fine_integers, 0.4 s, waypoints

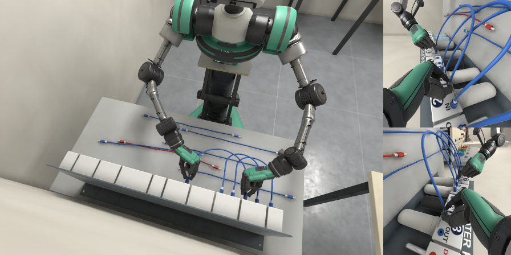R 668 -22 205, 75 6 -66, -8 100 0, 2, tips 16 36 124, 15 60 126, 7 45 62, -10 43 56, -22 42 51. L 670 212 206, 73 -7 -68, 8 100 -1, 1, tips 16 -36 124, 15 -59 127, 7 -45 62, -10 -43 56, -22 -42 51. Base. Camera 850 64 1022, -43 -14 -89, -27 96 -2
66831,-2160,20482,-886,22874,426,168,1641,3606,12359,1541,6010,12614,695,4536,6214,-1034,4310,5556,-2191,4210,5091,66957,21178,20582,904,23132,-522,145,1596,-3556,12420,1546,-5917,12658,679,-4484,6247,-974,-4336,5563,-2221,-4232,5079,0,0,0

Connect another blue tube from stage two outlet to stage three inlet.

67320,-2205,20471,-866,22877,418,0,1600,5367,11703,1849,4061,11864,692,4542,6212,-1055,4344,5528,-2150,4205,5093,67504,21208,20578,886,23126,-499,0,1632,-5518,11666,1949,-3866,11805,674,-4490,6334,-982,-4350,5549,-2157,-4140,5092,-3,15,0
